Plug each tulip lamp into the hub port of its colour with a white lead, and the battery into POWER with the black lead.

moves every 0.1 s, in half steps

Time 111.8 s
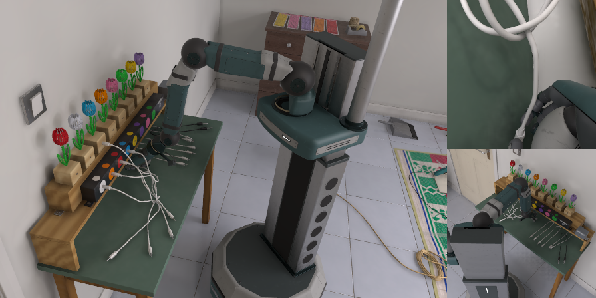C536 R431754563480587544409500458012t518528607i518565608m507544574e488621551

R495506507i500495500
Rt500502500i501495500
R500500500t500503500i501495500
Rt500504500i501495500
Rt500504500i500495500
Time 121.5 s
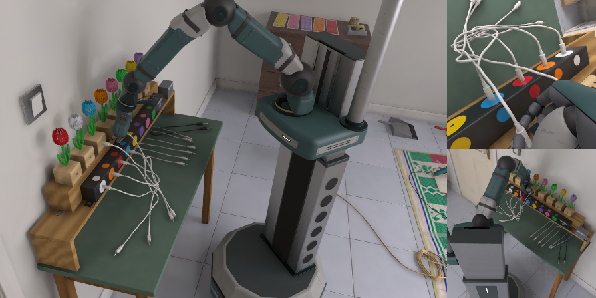C536 R421697542466573559483557420002t517533606i519557608m506543574e504580537

Rt500501499i500499499
R501498499t501506498i501497497m500500498
Rt501509496i501494495m500500497
Rm500500497
Rt501508497i501492496m500500497
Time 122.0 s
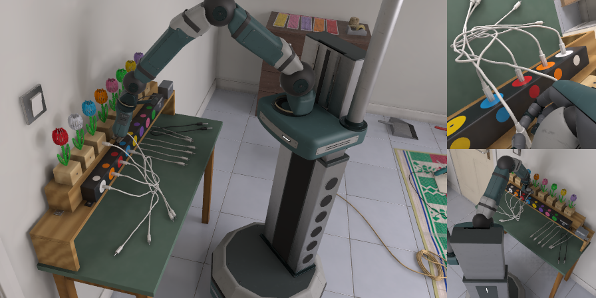C536 R421697542466573559483557419000t518535605i519556607m506543572e504580537

Rm500500497
Rt501510496i502489495m500500497
R501498501t502519489i504482487m500500497
Rt504526482i506476480m500500497
R496496501i506476479m500500497
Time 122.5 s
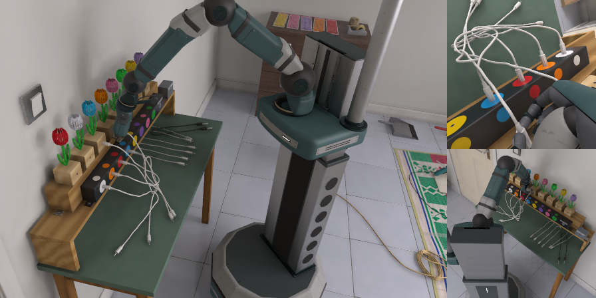C536 R421697543466573559483557420000t517536605i519555608m506544567e504580537

R491496502t504527482i506475479m500500497
R486494502
R479494503t504526482m500501498
R474494504
R474496504500502500500
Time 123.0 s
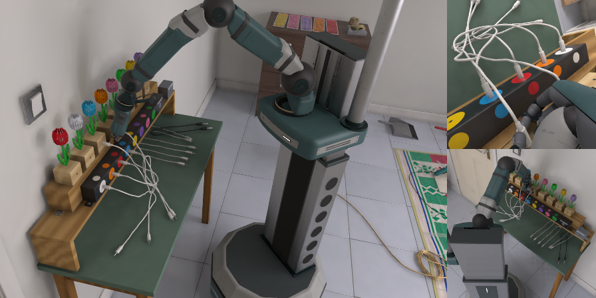C536 R419697543467574559483557420000t518537605i519555608m506544563e503581537

R478494506
hold
R480496505
hold
R481496503
R490496501
